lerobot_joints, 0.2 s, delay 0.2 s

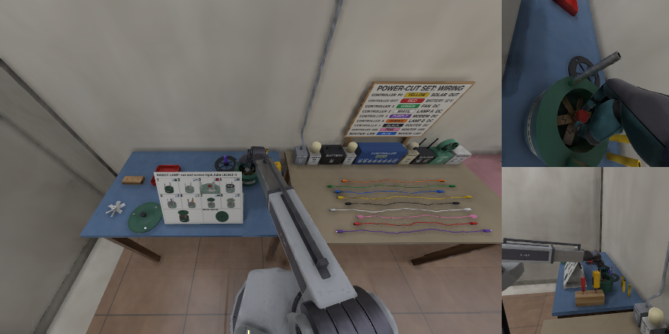R joints -30 79 173 14 -50 -47, 661 392 85, 12 -18 -98, 40 91 -11, 5, tips 15 30 122, 15 65 123, 6 33 78, -8 29 71, -17 31 63. Torso joints 717. Base. Camera 29 192 893, 62 17 -77, 27 -96 0
{"j1.pos": -29.9, "j2.pos": 79.3, "j3.pos": 172.5, "j4.pos": 14.1, "j5.pos": -49.9, "j6.pos": -46.8, "grip.pos": 5, "thumb_x.pos": 14.7, "thumb_y.pos": 29.7, "thumb_z.pos": 121.7, "index_x.pos": 15.3, "index_y.pos": 65.5, "index_z.pos": 122.6, "middle_x.pos": 6.4, "middle_y.pos": 33.2, "middle_z.pos": 78.2, "ring_x.pos": -8.0, "ring_y.pos": 29.5, "ring_z.pos": 70.8, "little_x.pos": -17.1, "little_y.pos": 30.6, "little_z.pos": 62.8, "t1.pos": 716.7, "forward.pos": 0.0, "left.pos": 0.0, "turn_left.pos": 0.0}

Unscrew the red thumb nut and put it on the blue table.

{"j1.pos": -25.6, "j2.pos": 80.1, "j3.pos": 230.5, "j4.pos": 32.4, "j5.pos": -73.6, "j6.pos": -101.0, "grip.pos": 0, "thumb_x.pos": 16.5, "thumb_y.pos": 40.2, "thumb_z.pos": 118.7, "index_x.pos": 17.4, "index_y.pos": 51.8, "index_z.pos": 119.6, "middle_x.pos": 7.1, "middle_y.pos": 32.0, "middle_z.pos": 71.6, "ring_x.pos": -7.8, "ring_y.pos": 28.3, "ring_z.pos": 64.5, "little_x.pos": -16.0, "little_y.pos": 30.5, "little_z.pos": 58.7, "t1.pos": 716.7, "forward.pos": 0.0, "left.pos": -0.1, "turn_left.pos": 0.0}
